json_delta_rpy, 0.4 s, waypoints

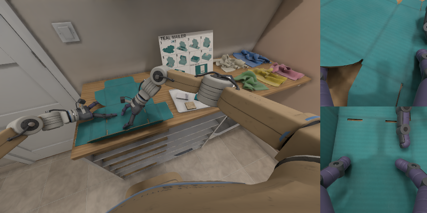R 450 71 17, -3 68 -73, 100 5 0, 68, tips 0 -44 146, 0 41 146. L 563 155 14, 44 -80 -40, -88 -47 -2, 126, tips 0 74 146, 0 -75 146. Base. Camera 96 -21 483, 63 -19 -75, -28 -96 0

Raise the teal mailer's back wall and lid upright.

{"right": {"position": {"x": -1.5, "y": -0.5, "z": -12.7}, "rotation": {"roll": -1.0, "pitch": 0.1, "yaw": -0.1}, "grip": 0.58, "thumb": {"thumb_x": 0.0, "thumb_y": 0.4, "thumb_z": 0.0}, "index": {"index_x": 0.0, "index_y": 5.0, "index_z": 1.0}}, "left": {"position": {"x": 0.8, "y": -13.3, "z": 12.2}, "rotation": {"roll": -1.1, "pitch": 4.5, "yaw": -2.9}, "grip": 0.82, "thumb": {"thumb_x": 0.0, "thumb_y": -15.1, "thumb_z": 0.9}, "index": {"index_x": 0.0, "index_y": 16.2, "index_z": 0.6}}, "base": {"forward": 0.1, "left": 0.2, "turn_left": 0.0}}
